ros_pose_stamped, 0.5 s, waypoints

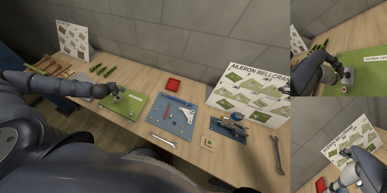R 462 -384 359, 58 69 -43, 63 -72 -29, 96, tips 15 -12 123, 21 106 124, 4 106 125, -13 107 122, -28 104 102. L 436 324 76, 9 1 -100, -93 -35 -9, 2, tips 15 -37 124, 24 -52 125, 6 -57 125, -10 -43 57, -22 -42 51. Base. Head 17 56. Camera 119 21 613, 54 16 -83, 29 -96 0
right_pose: {position: {x: 0.4618, y: -0.3836, z: 0.3587}, orientation: {x: -0.815, y: -0.225, z: -0.440, w: 0.301}}
right_gripper: {position: 0.0960}
right_thumb: {thumb_x: 0.0149, thumb_y: -0.0120, thumb_z: 0.1231}
right_index: {index_x: 0.0211, index_y: 0.1056, index_z: 0.1242}
right_middle: {middle_x: 0.0039, middle_y: 0.1063, middle_z: 0.1253}
right_ring: {ring_x: -0.0125, ring_y: 0.1067, ring_z: 0.1216}
right_little: {little_x: -0.0282, little_y: 0.1044, little_z: 0.1022}
left_pose: {position: {x: 0.4357, y: 0.3241, z: 0.0758}, orientation: {x: -0.820, y: 0.570, z: -0.035, w: 0.030}}
left_gripper: {position: 0.0021}
left_thumb: {thumb_x: 0.0149, thumb_y: -0.0374, thumb_z: 0.1241}
left_index: {index_x: 0.0240, index_y: -0.0516, index_z: 0.1249}
left_middle: {middle_x: 0.0064, middle_y: -0.0574, middle_z: 0.1254}
left_ring: {ring_x: -0.0099, ring_y: -0.0428, ring_z: 0.0566}
left_little: {little_x: -0.0222, little_y: -0.0420, little_z: 0.0513}
base: {forward: 0.0000, left: 0.0000, turn_left: 0.000}
head: {pan: 0.293, tilt: 0.972}

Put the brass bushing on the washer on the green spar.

right_pose: {position: {x: 0.4617, y: -0.3839, z: 0.3587}, orientation: {x: -0.815, y: -0.225, z: -0.440, w: 0.301}}
left_pose: {position: {x: 0.4357, y: 0.3242, z: 0.0733}, orientation: {x: -0.820, y: 0.570, z: -0.035, w: 0.030}}
left_gripper: {position: 0.0000}
left_thumb: {thumb_x: 0.0150, thumb_y: -0.0436, thumb_z: 0.1220}
left_index: {index_x: 0.0233, index_y: -0.0500, index_z: 0.1243}
left_middle: {middle_x: 0.0062, middle_y: -0.0515, middle_z: 0.1233}
left_ring: {ring_x: -0.0100, ring_y: -0.0429, ring_z: 0.0569}
left_little: {little_x: -0.0213, little_y: -0.0411, little_z: 0.0510}
base: {forward: -0.0001, left: 0.0000, turn_left: 0.000}
